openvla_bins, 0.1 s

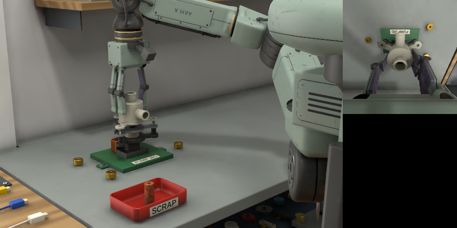R -95 -23 1229, 1 96 27, -76 18 -63, 56. Camera 444, -1 -96 -27

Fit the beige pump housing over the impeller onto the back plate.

128 131 129 128 128 128 98
